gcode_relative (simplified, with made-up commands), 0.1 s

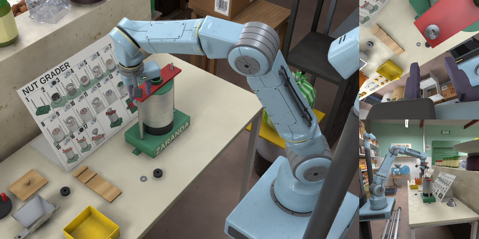R 529 202 274, 0 1 -100, -41 -91 -1, 38. Base. Camera -158 844 1091, 45 -55 -70, -78 -63 0

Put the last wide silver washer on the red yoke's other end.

G91 G1 X-9.2 Y9.4 Z-19.3 A0.0 B-0.1 C3.5 S38.4
